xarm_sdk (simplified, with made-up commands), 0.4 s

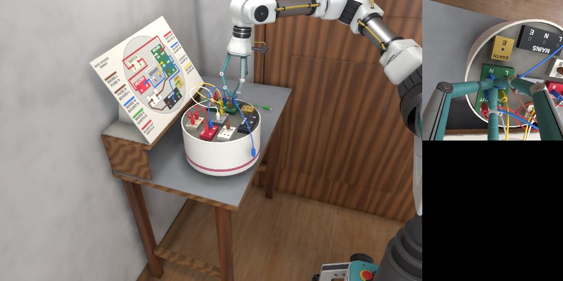R 637 -286 945, 9 20 -98, 38 90 22, 0, tips 0 -3 199, 5 4 200, -6 5 200. Base. Camera 339 714 1553, 29 -73 -61, -94 -32 -7
arm.set_servo_cartesian([637.3, -286.3, 945.2, 167.5, 0.4, 157.1])
arm.set_gripper_position(0)
arm.move_thumb(0.0, -3.5, 199.3)
arm.move_index(5.2, 3.7, 200.3)
arm.move_middle(-5.8, 4.6, 199.9)
base.move(0.0, 0.0, 0.0)

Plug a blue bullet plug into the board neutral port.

arm.set_servo_cartesian([638.2, -286.5, 949.5, 167.8, 0.2, 157.2])
arm.set_gripper_position(108)
arm.move_thumb(0.0, -20.3, 199.6)
arm.move_index(17.7, 10.5, 199.7)
arm.move_middle(-17.0, 10.3, 199.2)
